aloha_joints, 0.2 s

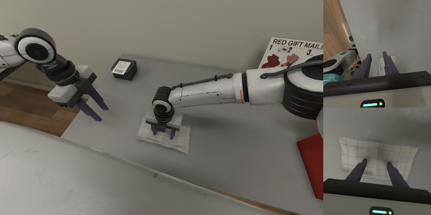R joints 89 -10 -122 81 94 -59 87, 371 89 14, 1 0 -100, 6 -100 0, 69. L joints 110 88 -116 130 94 -78 -46, 319 321 162, 1 -18 -98, 100 6 0, 40. Torso joints 396. Base. Head 18 55. Camera 138 22 574, 55 18 -82, 31 -95 0
[1.924, 1.539, -2.019, 2.266, 1.646, -1.365, -0.805, 0.31, 1.558, -0.180, -2.122, 1.417, 1.644, -1.025, 1.523, 0.54, 0.396, 0.000, 0.000, 0.000, 0.314, 0.960]

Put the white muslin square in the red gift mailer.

[1.924, 1.538, -2.018, 2.265, 1.647, -1.365, -0.806, 0.31, 1.555, -0.182, -2.127, 1.412, 1.644, -1.021, 1.522, 0.48, 0.396, 0.000, 0.000, 0.000, 0.314, 0.960]
